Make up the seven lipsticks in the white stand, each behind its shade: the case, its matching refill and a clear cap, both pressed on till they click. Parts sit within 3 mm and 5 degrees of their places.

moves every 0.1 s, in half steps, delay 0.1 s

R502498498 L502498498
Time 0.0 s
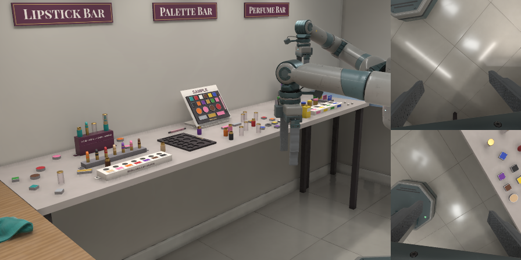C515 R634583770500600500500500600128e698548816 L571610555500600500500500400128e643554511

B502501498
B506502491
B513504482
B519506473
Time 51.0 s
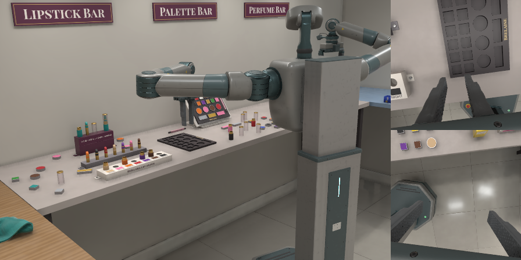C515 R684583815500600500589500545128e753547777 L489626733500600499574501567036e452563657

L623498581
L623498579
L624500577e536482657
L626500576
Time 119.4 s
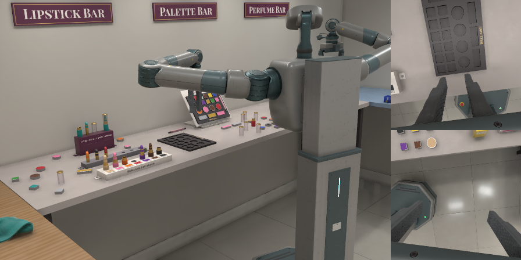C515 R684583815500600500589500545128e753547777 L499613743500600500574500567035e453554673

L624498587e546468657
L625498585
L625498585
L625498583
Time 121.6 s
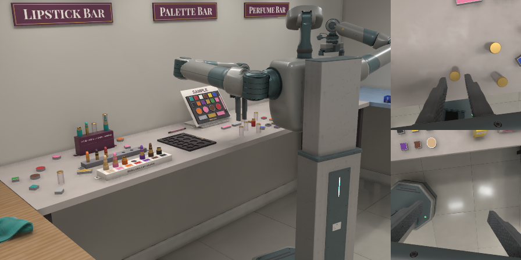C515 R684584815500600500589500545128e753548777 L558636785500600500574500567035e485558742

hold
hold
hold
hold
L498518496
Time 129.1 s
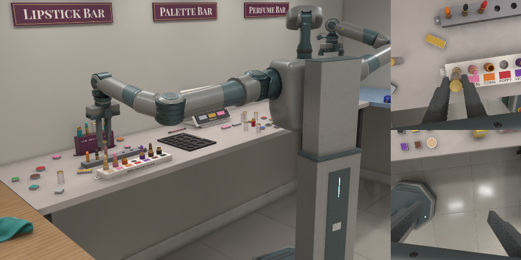C515 R683583815500600500589500545128e753547777 L403625650492599509574500567023e476577597

L502520498
L502540496e505508495
L504550497e507512493
L505546495
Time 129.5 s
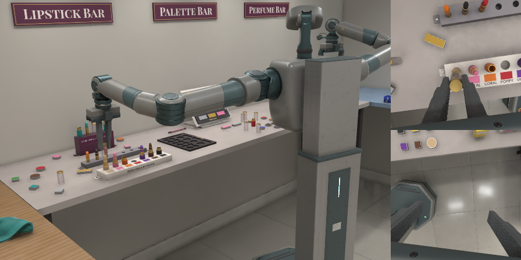C515 R684583815500600500589500545128e753547777 L403628650492599508574501567023e477577596

L505534495
L507524493
L506514497
L504508498
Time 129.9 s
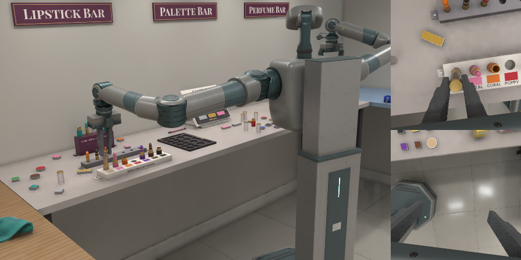C515 R683583814500600500589500545128e753547777 L403634649492599509574500567023e478578595

L500504502
L495502505
L495500505
L495500505
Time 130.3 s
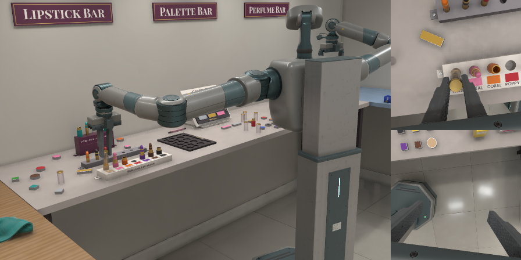C515 R684583815500600500589500545128e753547777 L403635650492599509574500567023e478578595

L498502502498500498500
L500502502497500496500
L500504500491500491500
L500506500485500488500
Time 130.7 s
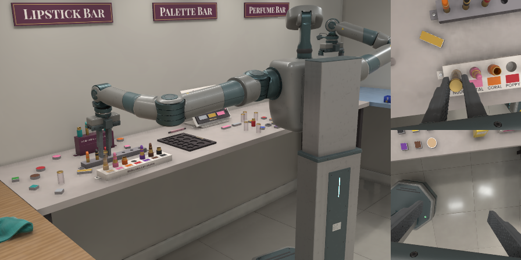C515 R683583814500600500589500545128e753547777 L402636650493599508574500567023e477578596

L500510500485500488500
L502512500487500490500
L502510498
L502504498
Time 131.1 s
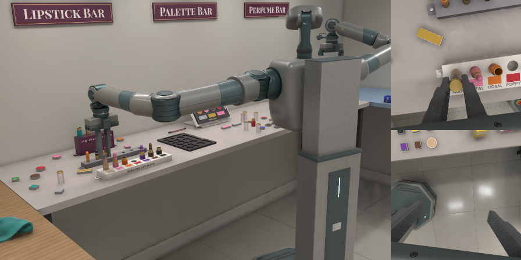C515 R683583815500600500589500545128e753547777 L402638650499600500574500567023e473575601

hold
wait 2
L502508498
L502516498
L502522498
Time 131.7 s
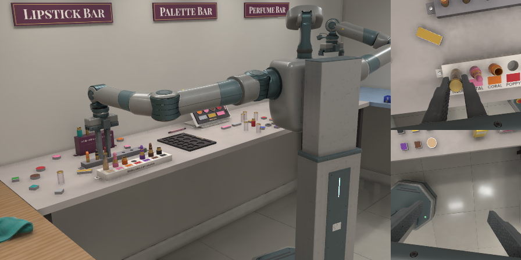C515 R684583815500600500589500545128e753547777 L402638651500600499574500567023e472575602

L502528496
hold
L500526496
L500516496
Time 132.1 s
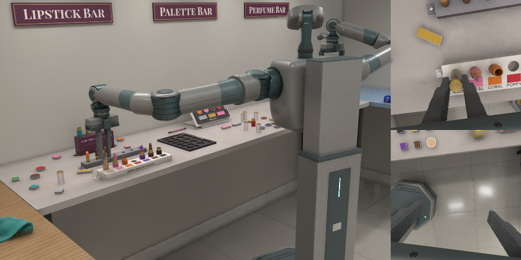C515 R684584815500600500589500545128e753547777 L402638651499600499574502567023e472575602

L500506496
L500504496
hold
L502504496
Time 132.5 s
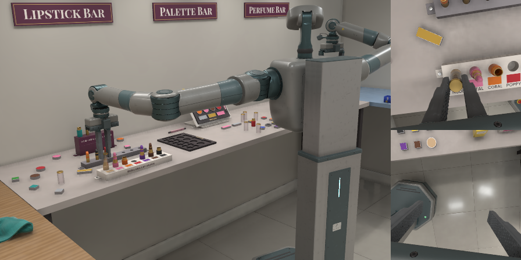C515 R684584815500600500589500545128e753547777 L402638651500600499574501567023e472575603

hold
hold
hold
L502504496500500500512
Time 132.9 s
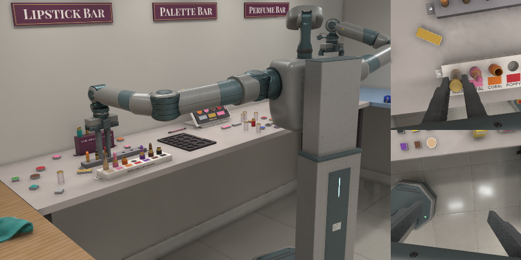C515 R684583815500600500589500545128e753547777 L402638651500600500574501567023e472575602

hold
hold
hold
L502482498
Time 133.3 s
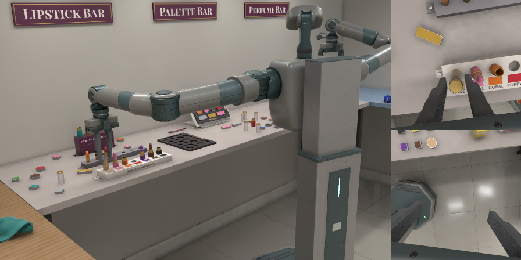C515 R683583815500600500589500545128e753547777 L402639650500600499574501567035e472575602

L502456498e498502504
L504420502e493500509
L509388507e490494513
L527376525e488490517
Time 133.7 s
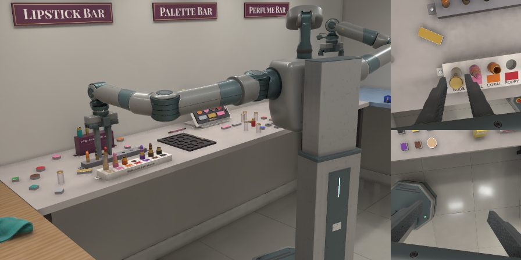C515 R683583814500600500589500545128e753547777 L402634650500600500574501567035e472575602

L553386549e485492520
L576412574
L594442590
L605468599
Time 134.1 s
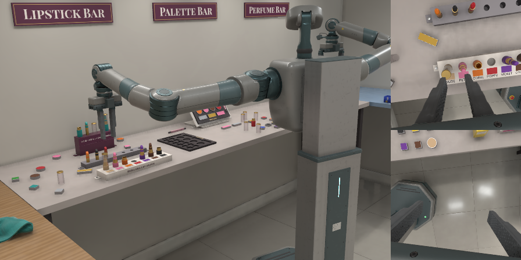C515 R683583814500600500589500545128e753547777 L408616657499600500574501567035e470574604

L612486604
L616496605
L616498605
L618500605e479490538
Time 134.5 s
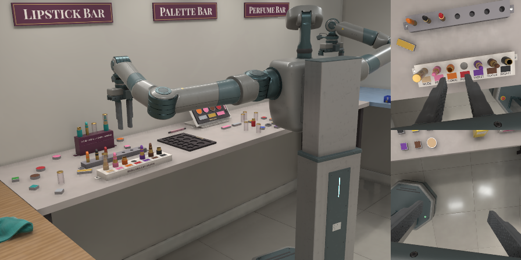C515 R684583815500600500589500545128e753547777 L424612673499600499574502567035e469573606

L618500605e474488547
L620500605e469486555
L621500603
L621500601
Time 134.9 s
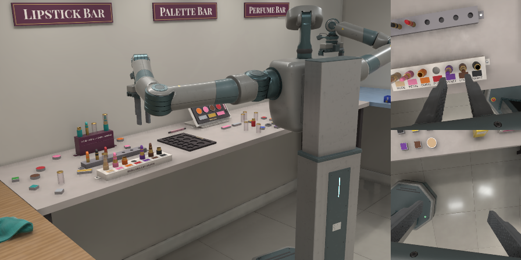C515 R684583815500600500589500545128e753547777 L442612690498600499574502567035e465571613

L621502601
L621502601
L623502599
L623500599e468462613
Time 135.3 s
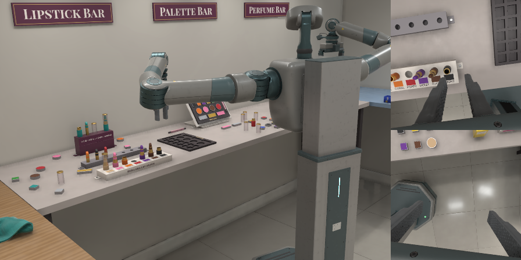C515 R684583815500600500589500545128e753547777 L460612706499600499574502567035e459567625

L623500597
L623498597
L624498593
L624498593
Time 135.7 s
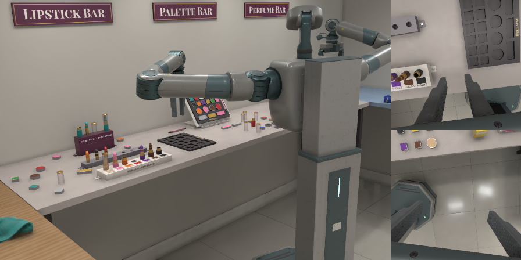C515 R684583815500600500589500545128e753548777 L479612722499600499574502567035e454561644

L626500594
L626500592e505464656
L626500592e517460659
L626498590502500498500
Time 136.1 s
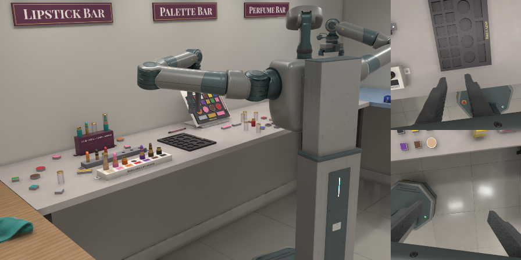C515 R684583815500600500589500545128e753548777 L498612738499600499574501567035e453555668

L626498590
L626500588
L626500588e558472656
L627500586
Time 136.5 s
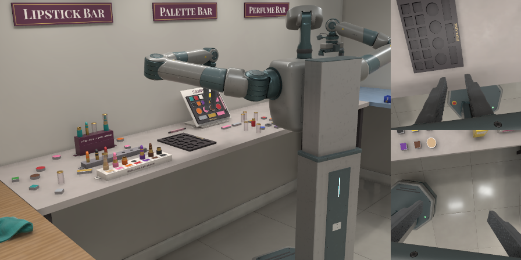C515 R684584815500600500589500545128e753548777 L518612753499600499574501567035e458549694

L627498586
L629498584
L629498584
L629500582
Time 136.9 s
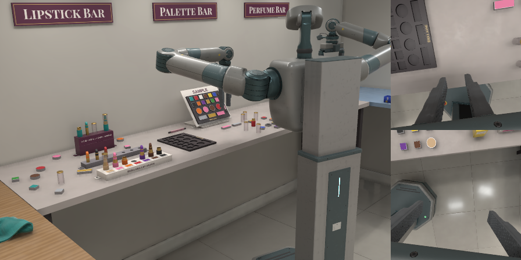C515 R684584815500600500589500545128e753548777 L537612767499600499574501567035e469545718

L629500582e605488619
L629502580
L629506580
L624524575
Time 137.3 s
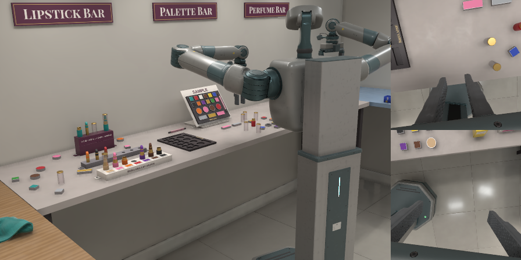C515 R684584815500600500589500545128e753547777 L558612781499600499574501567035e485543738

L616548570
L598576558
L571598543
L545602526
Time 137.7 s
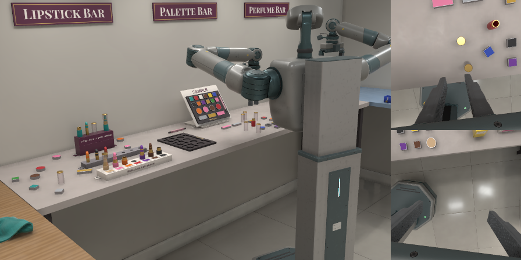C515 R684584815500600500589500545128e753547777 L577618793499600499574501567035e502546753

L523590513
L512564503
L504538500
hold
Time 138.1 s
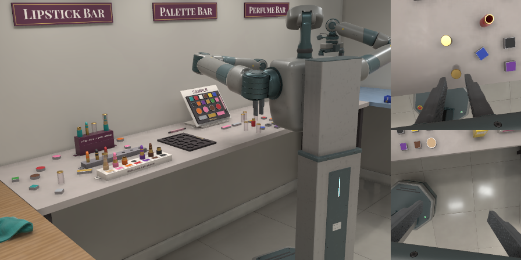C515 R684584815500600500589500545128e753547777 L582633797499600499574501567035e508556758

hold
hold
hold
hold
hold
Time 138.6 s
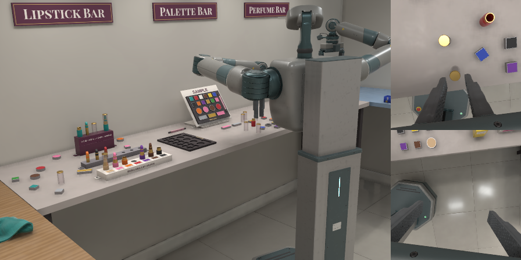C515 R684584815500600500589500545128e753547777 L583636797500600500574500567035e508557758

L497498496
L497498494
hold
hold
hold
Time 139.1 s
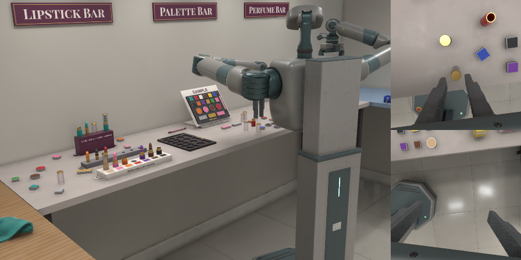C515 R684584815500600500589500545128e753547777 L582636796500600500574500567035e507557758

L498498498
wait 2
L498518498
L498540496
L498560496
L500568498
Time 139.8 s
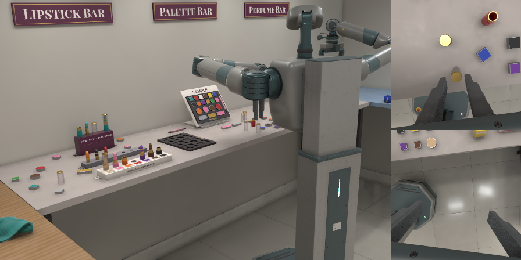C515 R684584815500600500589500545128e753547777 L582639796500600500574500567035e507559758

L500562498
L500548498
L500530496
hold
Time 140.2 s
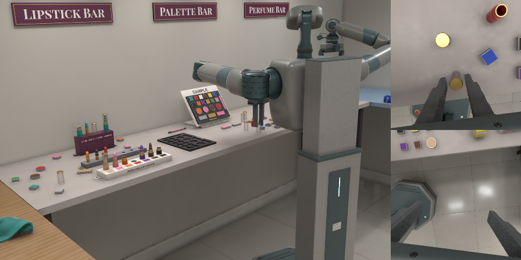C515 R684584815500600500589500545128e753547777 L582649796500600500574501567035e508565759

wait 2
L498498498
hold
L498498498500500500464
hold
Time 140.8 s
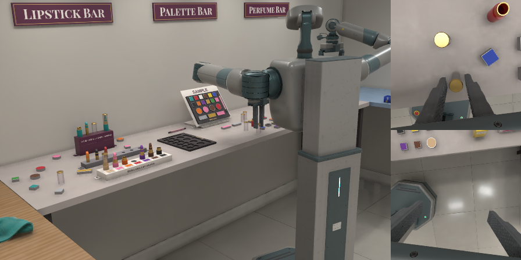C515 R684584815500600500589500545128e753547777 L582650796500600500574500567035e508566759

hold
hold
L498494498
L498470498
L497438496e497458496
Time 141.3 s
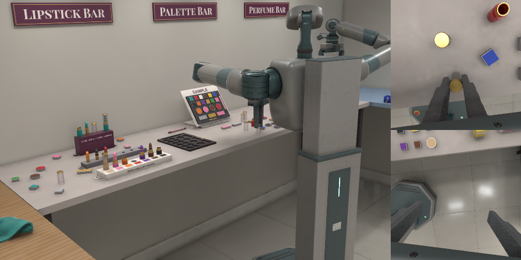C515 R684584815500600500589500545128e753547777 L582650796500600500574500567024e508566759

L487402490502500500500e486432486
L472378483
L444380467502500502500
L417394452
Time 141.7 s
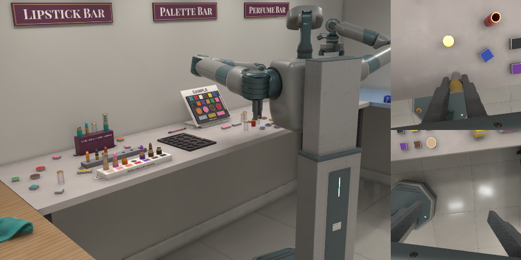C515 R684584815500600500589500545128e753547777 L580635795499600501574500567024e506558757

L393426437502500502500
L378454427
L371478420502500502500
L369490418
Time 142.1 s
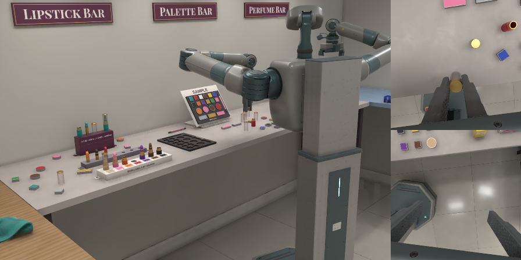C515 R684584815500600500589500545128e753547777 L564624786499600502574499567024e492549746

L369494416
L369498414500500502500e400502377
L370498412502500502500
L370500410502500504500
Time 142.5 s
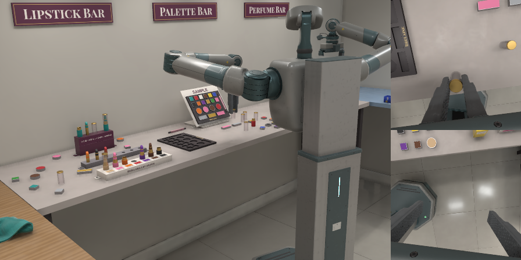C515 R684584815500600500589500545128e753548777 L543623773498600503574499567024e475549728

L372500408
L374498408
L374498406502500502500e436520341
L374498404e446520332
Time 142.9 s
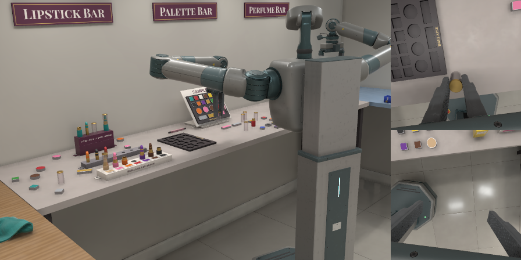C515 R684584815500600500589500545128e753548777 L523623759497600504574500567024e461551705

L377498403502500502500e456524330
L377500401502500502500e470528329
L379500401502500504500
L379500399
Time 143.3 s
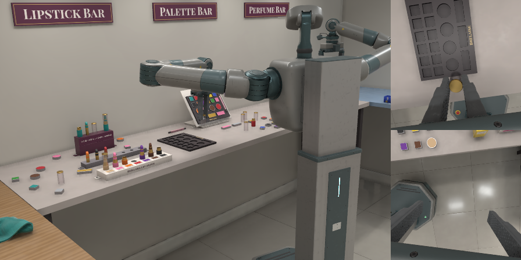C515 R684583815500600500589500545128e753548777 L503623744496600506574499567024e454555677

L381498397502500504500
L383498397
L384500395
L386500394502500502500
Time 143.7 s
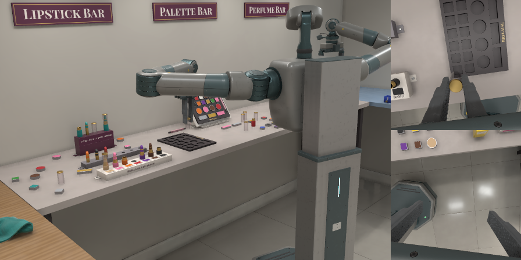C515 R684583815500600500589500545128e753548777 L485623728495600507575499567024e453561649

L388500392
L388498390502500504500
L391500388502500504500
L390500390e554538386
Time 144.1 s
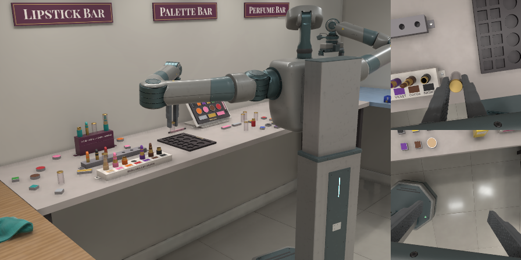C515 R684583815500600500589500545128e753548777 L467623711494600508575499567024e459568625

L398502393e552536403
L405504400502500504500e550536415
L423508416
L443512435
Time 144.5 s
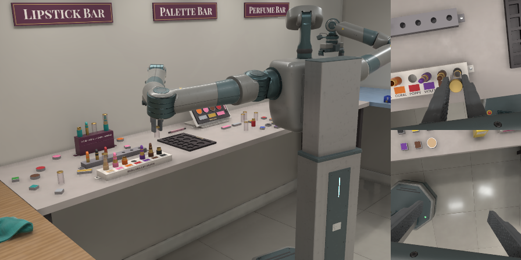C515 R684583815500600500589500545128e753547777 L451623694493599509575499567024e468574608

L467510460
hold
hold
hold
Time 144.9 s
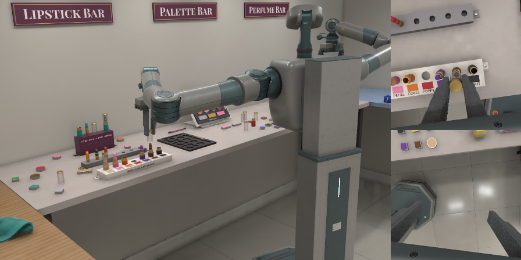C515 R684583815500600500589500545128e753547777 L445625688492599509575500566024e472576602

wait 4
L504498500
hold
hold
hold
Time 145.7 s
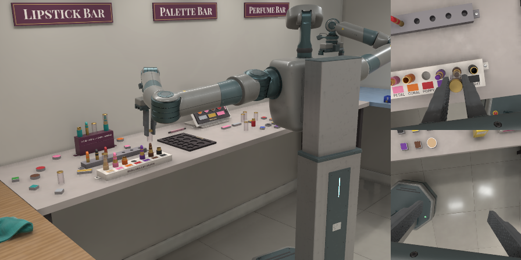C515 R684583815500600500589500545128e753547777 L445625688492599509575500567024e472576602

hold
L502520498
L502540498
L504550497
L504544497
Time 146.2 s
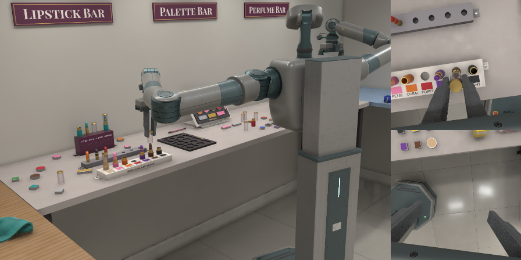C515 R684583815500600500589500545128e753547777 L446627688492599509575500567024e473576601

L505534495
L505524495
L505516495
L502508498
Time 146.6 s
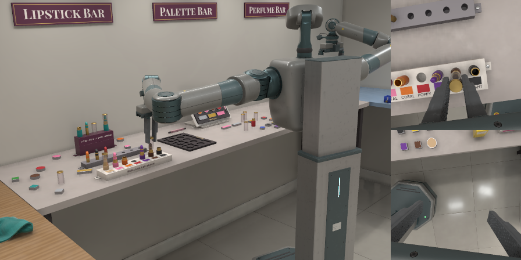C515 R684583815500600500589500545128e753547777 L446634688492599509575500567024e474576600

L498504502
L495502505
L495500505
L495500505
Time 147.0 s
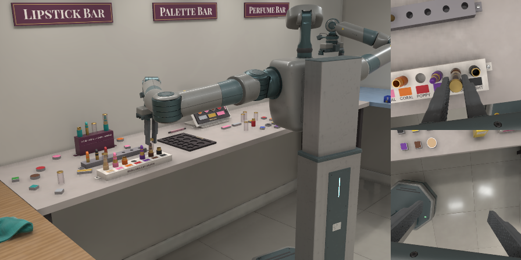C515 R684583815500600500589500545128e753547777 L446635688492599509575500567024e473576600

L498502502498498500500
L500502500496500498500
L500506500491500491500
L500508500486500486500
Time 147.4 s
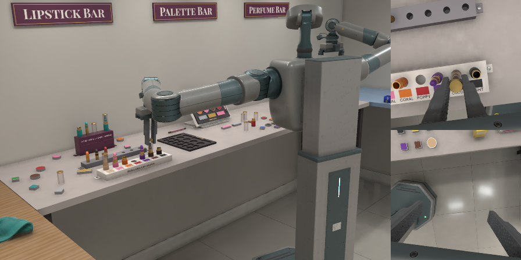C515 R684583815500600500589500545128e753547777 L445636689492599508574500567024e472575601

L500512500486500486500
L500512500489500491500
L500510498
hold
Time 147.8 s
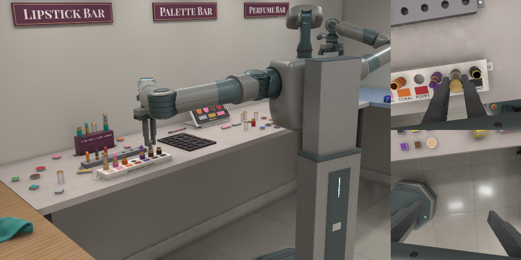C515 R683583815500600500589500545128e753547777 L445638689499600501574500567024e469574606

L502502498498500500500
hold
hold
hold
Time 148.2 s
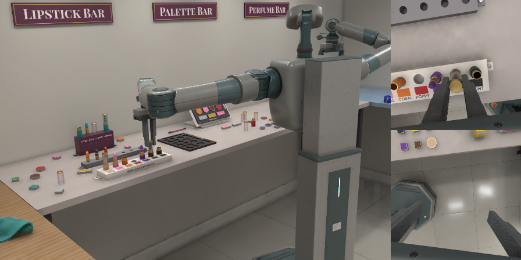C515 R684583814500600500589500545128e753547777 L445638689500600500575500567024e468573607

L500508496e500508502
L500514496
L500520496
L500526496
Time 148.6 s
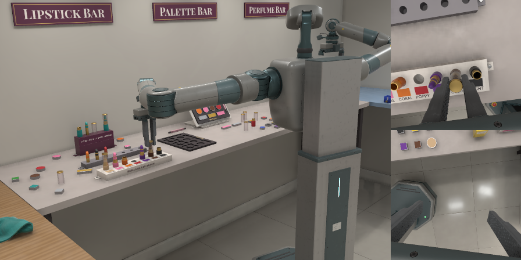C515 R684584815500600500589500545128e753547777 L445638689500600500575501567024e468574608

L500528496
L500526496
L502514496
L502506496
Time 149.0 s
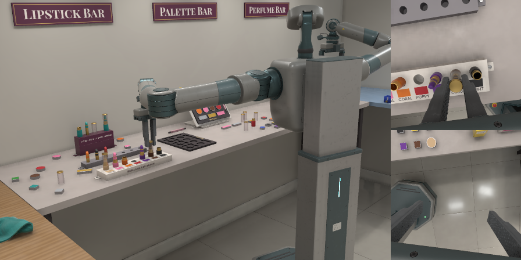C515 R684584815500600500589500545128e753547777 L445638689499600500574501567024e468574608

L502504496
hold
hold
hold
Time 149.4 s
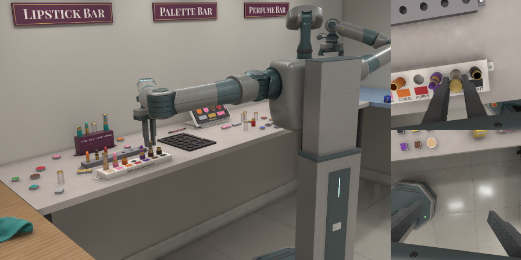C515 R684583815500600500589500545128e753547777 L445638689499600500575501567024e468574608

L502502496500500498512
hold
hold
hold
L500494498
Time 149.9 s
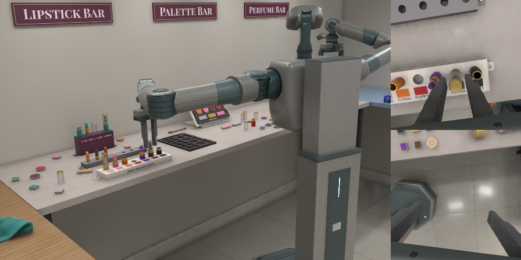C515 R684583815500600500589500545128e753547777 L445639689500600500575500567036e468574607

L500470498
L502440500
L507404505
L517380512
